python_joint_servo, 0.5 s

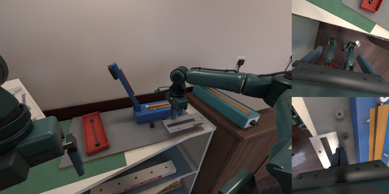R joints 102 69 -105 98 93 -85 -51, 454 -389 66, 2 0 -100, 98 -18 2, 2. L joints 108 28 -79 122 114 -97 98, 296 60 203, 0 0 -100, 0 -100 0, 110. Torso joints 257. Base. Camera 108 -44 449, 75 -42 -51, -49 -87 0
right.servo_j([1.780, 1.206, -1.826, 1.704, 1.632, -1.486, -0.898])
right.gripper.move(0.002)
left.servo_j([1.889, 0.486, -1.376, 2.135, 1.995, -1.699, 1.705])
left.gripper.move(0.110)
torso.move(0.257)
base.move(0.000, 0.000, 0.000)

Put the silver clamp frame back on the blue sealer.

right.servo_j([1.809, 0.898, -1.781, 1.282, 1.711, -1.581, -1.007])
right.gripper.move(0.000)
left.servo_j([1.887, 0.487, -1.378, 2.137, 1.993, -1.697, 1.705])
torso.move(0.258)
